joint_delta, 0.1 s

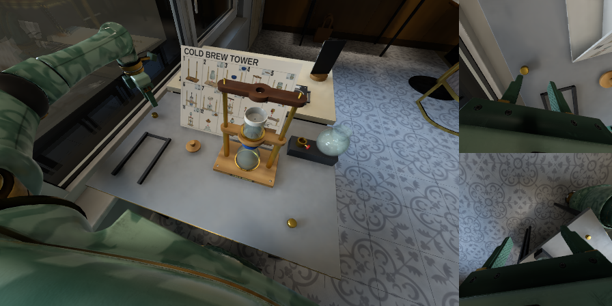R joints 146 71 -119 99 -118 123 -80, 477 -432 277, -1 -1 -100, -90 44 1, 98. L joints 82 64 -66 68 116 -108 11, 553 526 105, 2 -2 -100, -43 -90 1, 51. Torso joints 209. Base. Head 22 57. Camera 190 27 509, 51 21 -84, 38 -92 0

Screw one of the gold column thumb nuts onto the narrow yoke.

L480478501436471530466500 B500500500
